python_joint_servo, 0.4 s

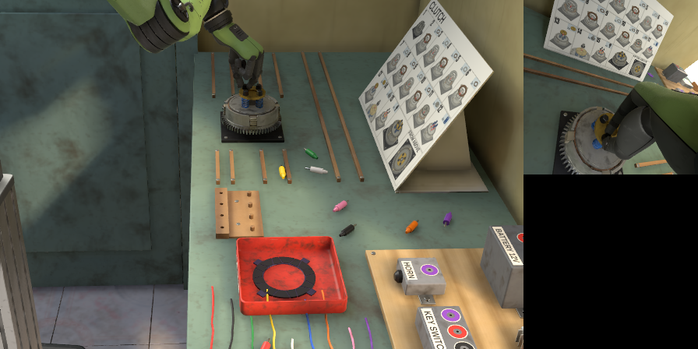R joints 5 35 82 -98 106, 378 -506 106, 1 1 -100, -38 -93 -1, 0, tips 13 37 124, 16 56 125, 6 44 67, -10 40 59. Torso joints 918. Base. Camera -1148 -604 814, 85 3 -53, 5 -100 3
arm.servo_j([0.080, 0.613, 1.431, -1.719, 1.842])
arm.gripper.move(0.000)
arm.move_thumb(0.013, 0.037, 0.124)
arm.move_index(0.016, 0.056, 0.125)
arm.move_middle(0.006, 0.044, 0.067)
arm.move_ring(-0.010, 0.040, 0.059)
torso.move(0.918)
base.move(0.000, 0.000, 0.000)

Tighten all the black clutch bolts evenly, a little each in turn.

arm.servo_j([0.234, 0.569, 1.231, -1.870, 2.157])
arm.move_thumb(0.019, 0.054, 0.117)
arm.move_index(0.020, 0.040, 0.118)
arm.move_middle(0.006, 0.044, 0.063)
arm.move_ring(-0.010, 0.042, 0.056)
base.move(0.000, 0.000, -0.001)
